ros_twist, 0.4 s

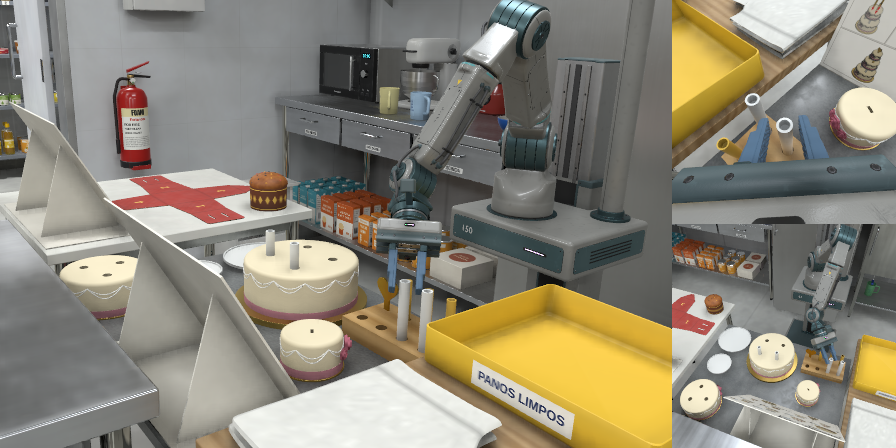R 636 224 134, 55 57 -61, 73 -68 2, 34. Base. Camera 1356 993 557, -57 -77 -29, -81 59 2

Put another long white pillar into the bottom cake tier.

twist: {linear: {x: 0.004, y: 0.004, z: -0.006}, angular: {x: 0.00, y: 0.00, z: 0.00}}
gripper: {position: 0.034}
cmd_vel: {linear: {x: 0.000, y: 0.000}, angular: {z: 0.000}}
